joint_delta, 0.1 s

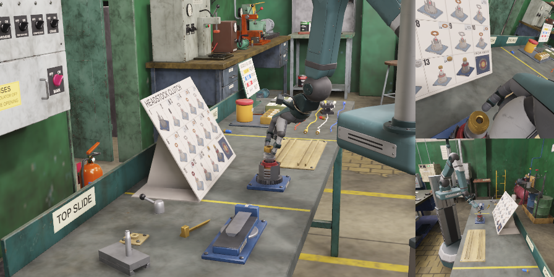R joints -14 37 134 -33 34, 510 143 112, 8 37 -93, 98 -22 0, 34, tips 15 13 124, 15 81 126, 6 44 74. Torso joints 778. Base. Camera -849 923 543, 89 -38 -25, -40 -92 -2

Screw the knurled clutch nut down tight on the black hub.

R499492523489495501t500500500i500500500m500500500
